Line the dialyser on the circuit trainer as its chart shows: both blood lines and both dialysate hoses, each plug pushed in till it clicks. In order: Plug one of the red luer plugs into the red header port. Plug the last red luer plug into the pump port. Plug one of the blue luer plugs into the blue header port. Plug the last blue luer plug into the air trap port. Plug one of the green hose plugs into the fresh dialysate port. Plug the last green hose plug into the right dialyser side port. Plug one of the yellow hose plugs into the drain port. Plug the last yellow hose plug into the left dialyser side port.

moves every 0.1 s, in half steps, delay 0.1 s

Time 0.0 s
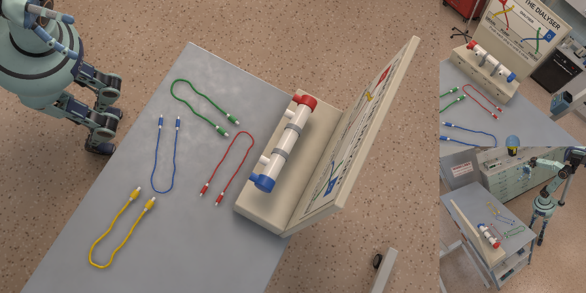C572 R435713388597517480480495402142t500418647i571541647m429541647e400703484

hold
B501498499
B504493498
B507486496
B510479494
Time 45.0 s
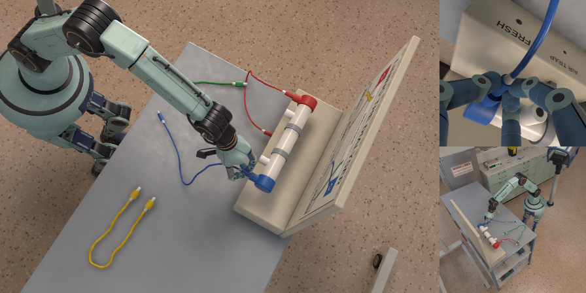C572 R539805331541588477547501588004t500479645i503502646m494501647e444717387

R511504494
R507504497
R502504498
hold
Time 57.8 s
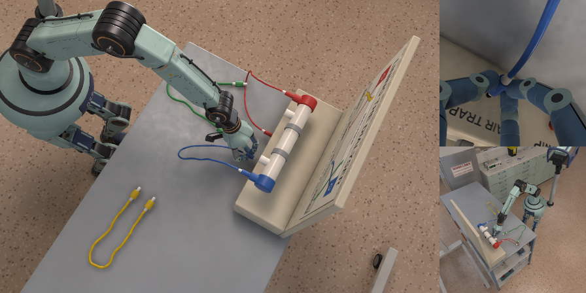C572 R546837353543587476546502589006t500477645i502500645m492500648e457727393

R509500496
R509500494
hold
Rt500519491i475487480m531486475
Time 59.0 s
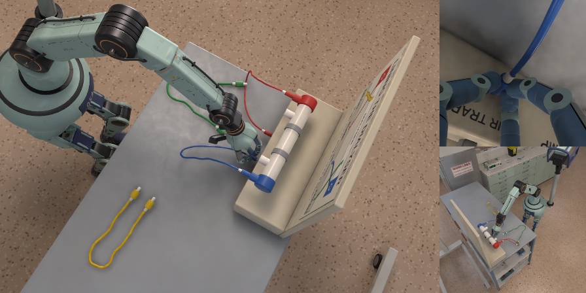C572 R549837352542587476546502589004t500479645i502500645m493500647e458729392

R519500490i468483469
R519502490
hold
Rm536482465
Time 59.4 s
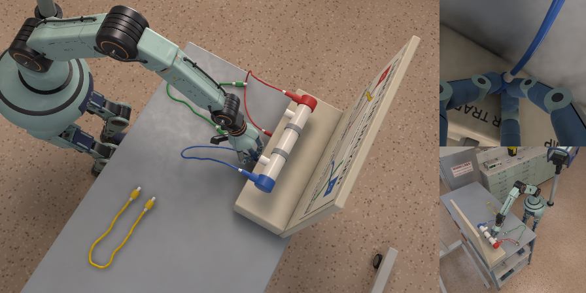C572 R550837351542588476546502589004t500480644i503500645m494500647e459730392

R505502497t500522489i469484472m535483468
R502502500
hold
hold
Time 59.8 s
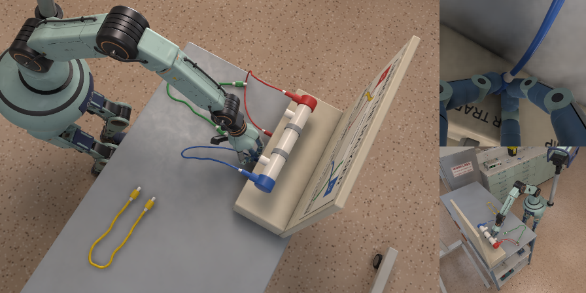C572 R550837351543587476546502589004t500479644i503500645m494500648e459729392

Rt500501498i487494490m517493488
Rt500485499i501502499m500504499
R502504498t500487498m500504499
Rt500486498
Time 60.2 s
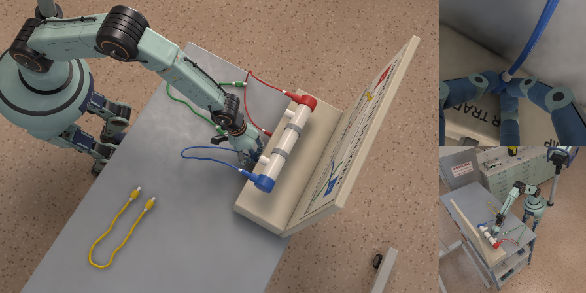C572 R550837352543587476546502589008t500475644i503500644m492500647e459729392

Rt500493502m502502499
Rt500499502m503502498
Rt500503502m504502497
Rm504501498
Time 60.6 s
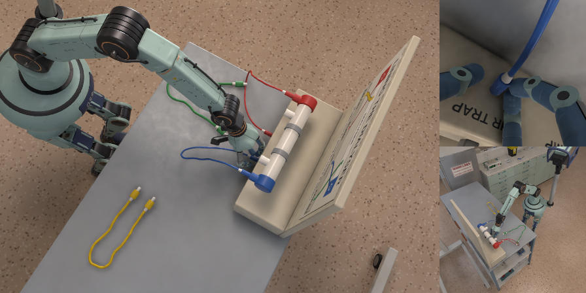C572 R550837351543587476546502589019t500462644i505502645m492504647e459729392

Rm502499500
Rt500500501m501498500
Rt500499501m501498500
hold
R498496502
R486486509502498502500
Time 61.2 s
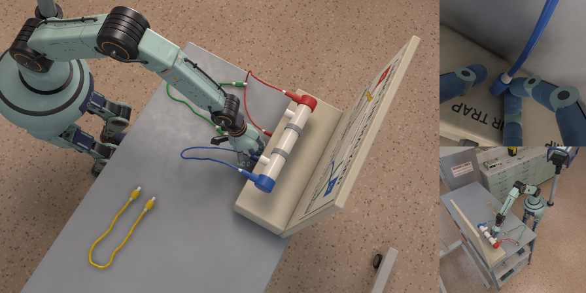C572 R550837351543587476546502589018t500464646i505502645m492505647e459730392

R473476521t500499500
R457474540501502504500
R445480556503506507500
R446490562503510505500
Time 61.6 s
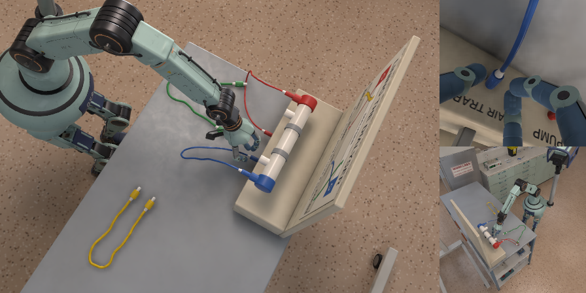C572 R543833358541588477546502589019t500463646i505502645m492505647e453721396

R453500560501514504500
R457502556499516504500
R460500553500514502500
R459502549500514500500t500499500
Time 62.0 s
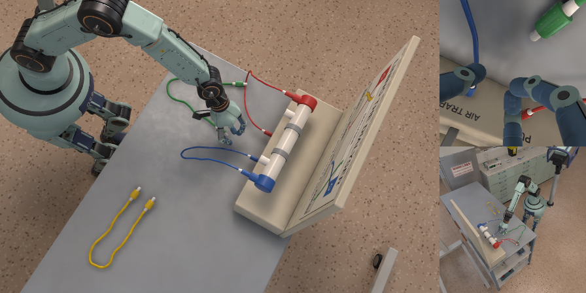C572 R534832369537589473554503584019t500463646i505502645m492505647e449716402

R462504545500512498500
R473514533500508500500
R484524517501504504500
R494518507
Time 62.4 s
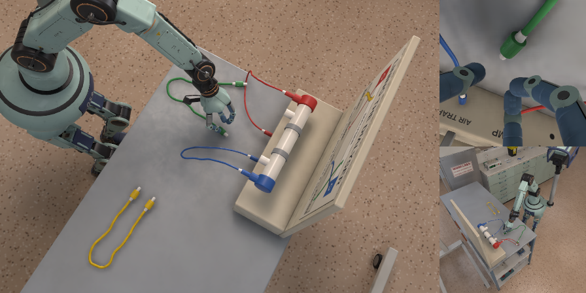C572 R526833378535589470560503580019t500462646i505502645m492505647e446713406

hold
hold
hold
R500514498
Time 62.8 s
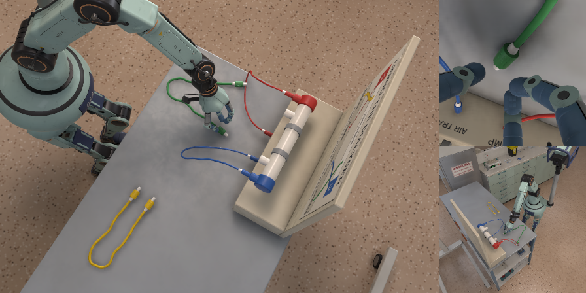C572 R525835379533589470561504579019t500462646i505502645m492505647e447714406

R498526498500502500500
R498530498
R498528500
R500526500
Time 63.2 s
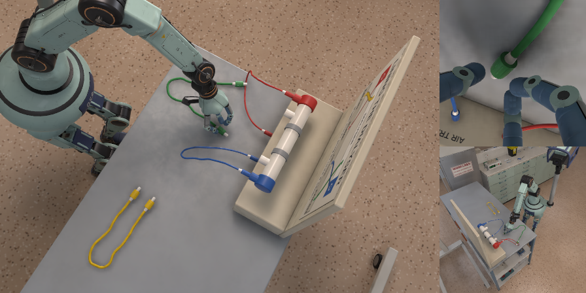C572 R525841379533589470561504579019t500462646i505502645m492505647e450717406

R500526500
R500522500
R500516500
R500510500
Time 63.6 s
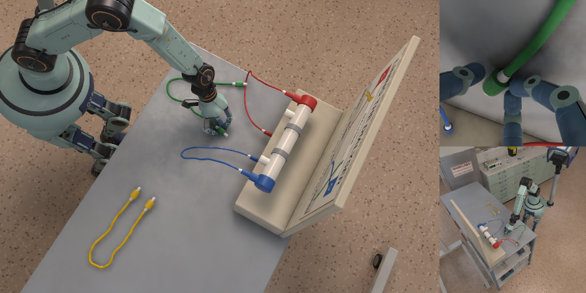C572 R525845379533589470561504579019t500462646i505502645m492505647e453719406

hold
hold
Rt500503500i499500502m505497499
hold
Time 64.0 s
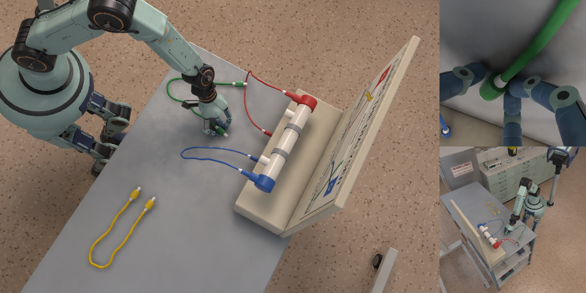C572 R525846379533589470561504579019t500462646i504502644m492505647e453720405

Rt500504501m505498499
Rt500503500
Rt500504500
Rt500505498i494497496m512494493
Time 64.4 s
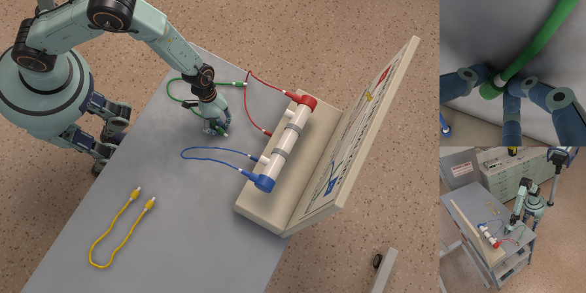C572 R525846379533589470561504579015t500466647i504501646m492504649e453719406

Rt500516494i481490485m525487481
Rt500526489i470484473m535481468
Rt500521492i475487479m530485475
Rt500519493i477488481m528487478
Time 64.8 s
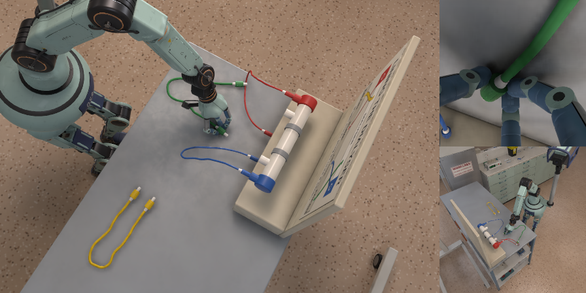C572 R525847379533589470562504579011t500469645i503500645m494501647e453720405

hold
hold
R505482497499502496500
R512460492498502491500
R526444481494498491500
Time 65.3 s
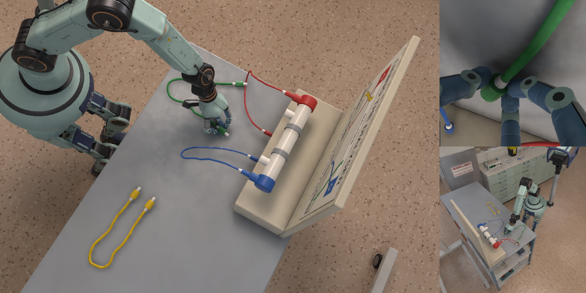C572 R526842378536588469562503578011t500469645i503500645m494501647e451718406

R540438466489496492500
R541448451482492498500
R535464442476490505500
R523482437477488512500t500520492i475487480m530486476
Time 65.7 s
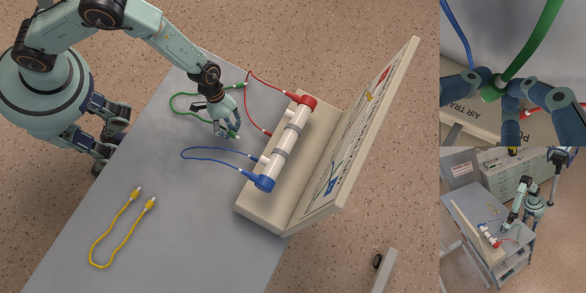C572 R533832370539584462559509580011t500469645i503500645m494501647e449716405

R512494435476490515500t500523491i472486476m532484472
R500506434477492520500t500526489i470484472m535483468
R493512435481492523500t500527488i469484470m536482466
R483520433483494523500
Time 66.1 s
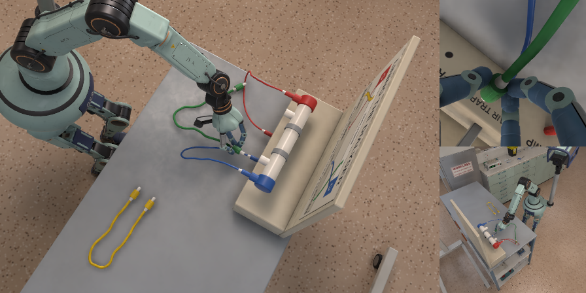C572 R535832355531582451550530582010t500470645i503500645m494501647e453720402

R480528432485496523500t500521492i474486478m531485474
R480534432487498522500t500518493i477488482m528487478
R483536437490498520500
R494530450493500513500
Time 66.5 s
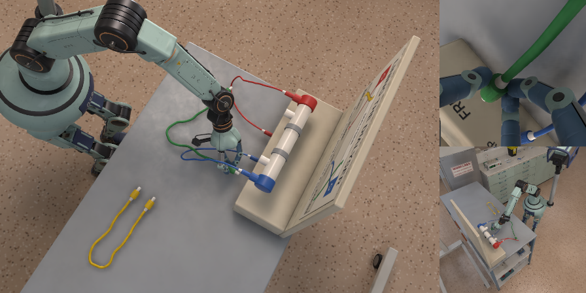C572 R530838340519581444541545579011t500470645i503500645m493501647e457726396

R505522466
R507512485498502500500
hold
hold
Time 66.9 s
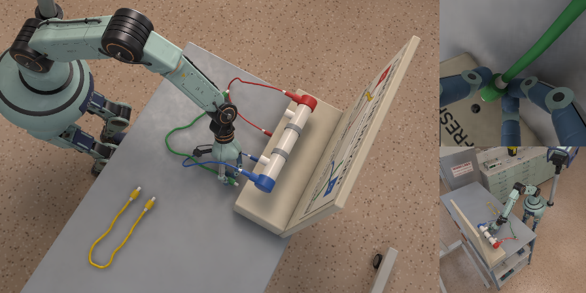C572 R530842334515580442539549578011t500470645i503500645m493501647e461732392

hold
hold
hold
hold
hold
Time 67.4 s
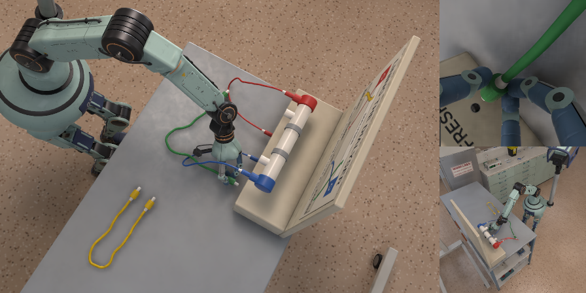C572 R530842334515580442540549578011t500470645i503500645m493501647e461732392

hold
R505494497498498500500
R509488496
R511488496498498498500
R511492494
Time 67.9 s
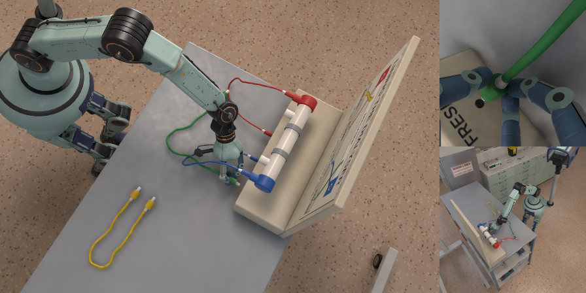C572 R532840334516580442539549578011t500470645i503500645m493501647e461732392

R509496496500498498500
R507500495
R507500495
R509500496
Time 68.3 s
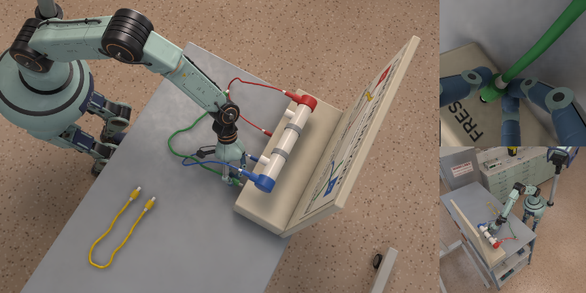C572 R534840332518579442539549578011t500470645i503500645m493501647e461732392

R509500496
R509500494
hold
Rt500520492i475487479m530485476
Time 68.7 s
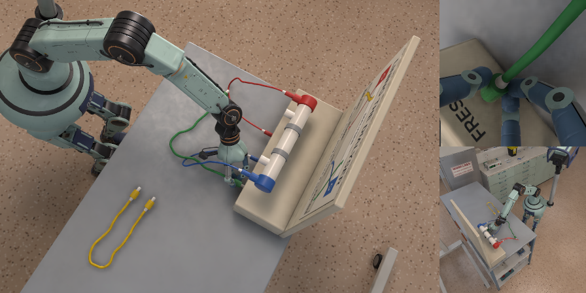C572 R535840332518580442539549578011t500470645i503500645m494501647e462734392

Rt500522491i472485476m532484472
Rt500525489i470484472m535482468
R504500499t500526488i469483470m536482466
R509500496
R514498493
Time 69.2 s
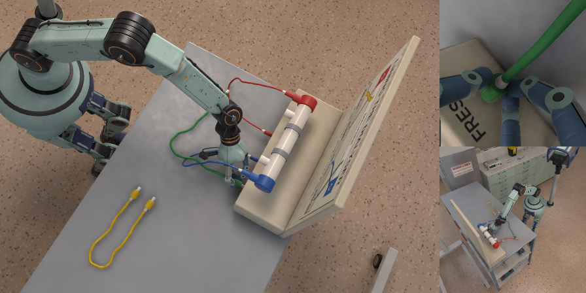C572 R536840331518580442539548578010t500470645i503500645m494501647e462734391

R514498491
R516500491
R518500492
R516500491m535482466
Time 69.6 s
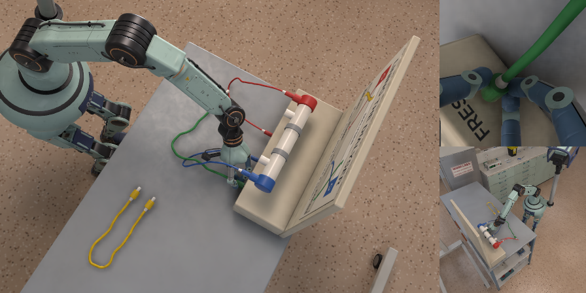C572 R538840330517580442539549578010t500470645i503500645m494501647e463736391

hold
hold
R507500495
R502500498
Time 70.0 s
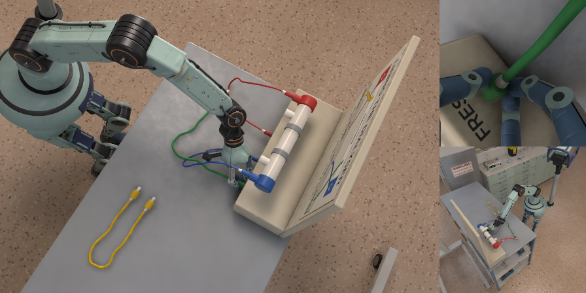C572 R538840330517580442540549578010t500470645i504500645m495501647e463736391

hold
hold
Rt500505498i483492487m521490484
Rt500492500i500502499m499503500
Rt500490500i500502499
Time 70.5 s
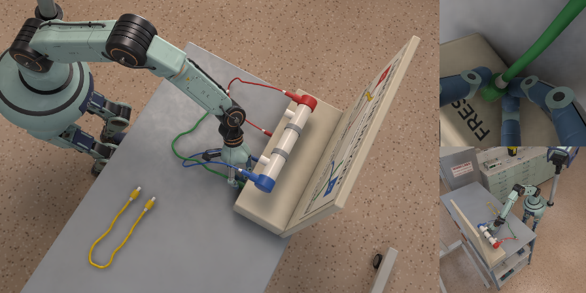C572 R538840330518580442539548578012t500468645i504500645m494501647e463736391

Rt500491500
Rt500499500m500502499
R500500500t500504500m500502498
Rt500506500m501502498
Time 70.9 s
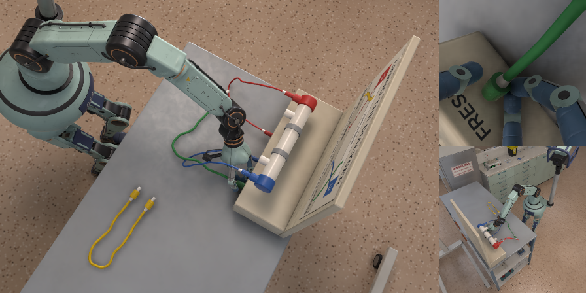C572 R538840330518579442539548578020t500461645i505502645m493504647e463736391

hold
Rm501500499
Rm502499500
Rm502498501
Rm502497501
R500498502m502496501
R492488517500498502500
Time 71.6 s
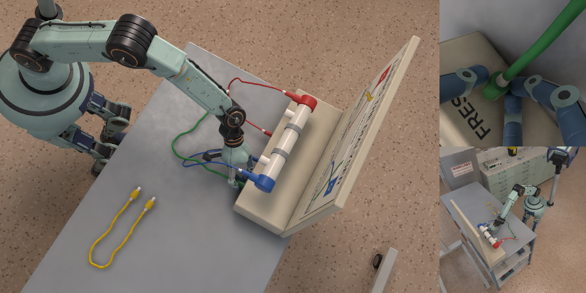C572 R538840330518579442539548578017t500466645i506502645m493504647e463736391

R486476538502494502500m502499499
R480470565502484500500t500498501m501501498
R478470587502472500500m501502498
R478476595504462499500t500498501
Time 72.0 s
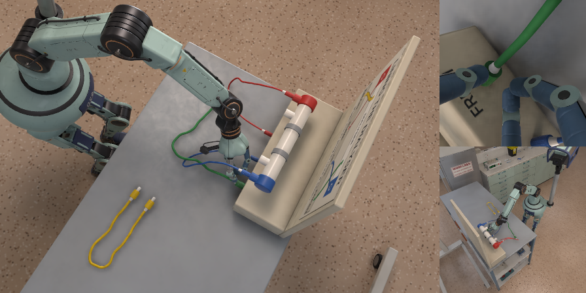C572 R536836338521580444534548581017t500465645i506502645m492502648e459729395

R481484592507456497500m501501499
R482492586509454496500t500499500
R483494582511452494500t500499500
R483496580515452495500
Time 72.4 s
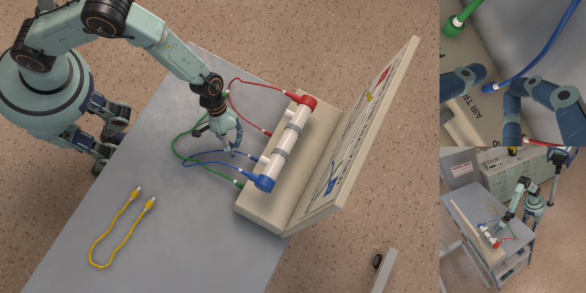C572 R532831358539581456508545589019t500463646i505502645m491504647e450717401

R484496576517454497500
R486498568516456499500
R486500567518458500500
R484502566520458502500
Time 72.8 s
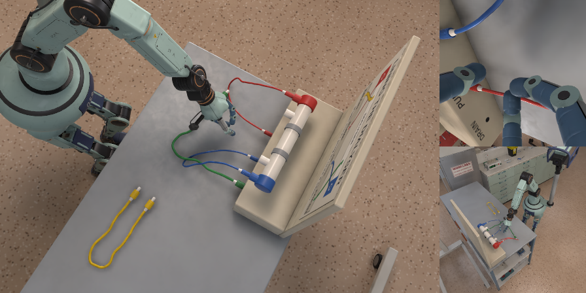C572 R530830376552583480478535591019t500463646i505502645m491504647e443711403

R484500566521456506500
R484502568520454510500
R484506566519452514500
R484510564517452516500
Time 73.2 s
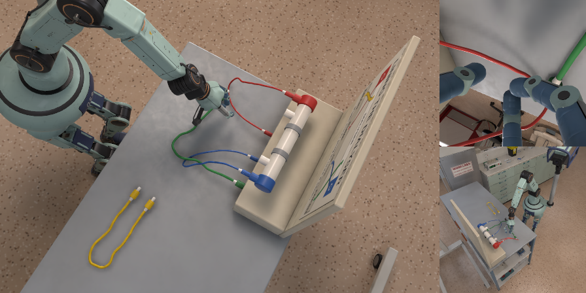C572 R526830394549586513444519581019t500463646i505502645m491504647e441710402

R485514560515456517500
R491520545511470517500
R494526527506482511500
R498516510503492505500
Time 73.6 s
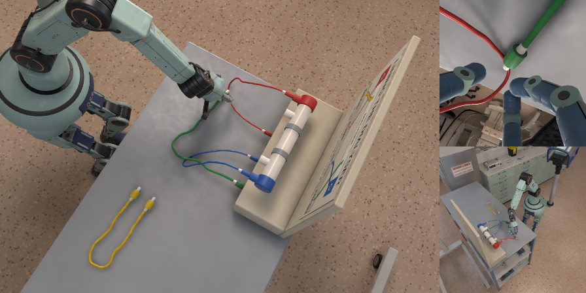C572 R523833405533589532424506565019t500463646i505502645m491504647e445713402

R500506502
hold
hold
R502512498
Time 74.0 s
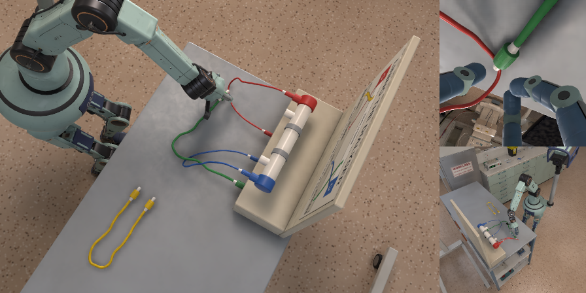C572 R522835407530589534422503562019t500463646i505502645m491504647e447715401

R502526498
R500530498
R500528498
R500526500500502502500
